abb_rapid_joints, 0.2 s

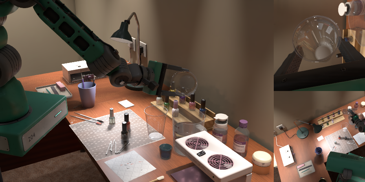R joints -14 -5 54 94 -33 -27 54, 586 304 260, 67 67 -33, -13 -33 -94, 77. Torso joints 542. Camera 766 -790 713, -28 87 -40, 95 30 -1
MoveAbsJ [-13.8,-4.7,53.9,94.4,-33.5,-27.3,53.8], vmax, fine, tool0;
g_MoveTo 77.3;
Set_torso [542.4];

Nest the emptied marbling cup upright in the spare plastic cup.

MoveAbsJ [-16.9,-9.7,52.0,98.0,-27.0,-20.2,47.0], vmax, fine, tool0;
g_MoveTo 74.0;
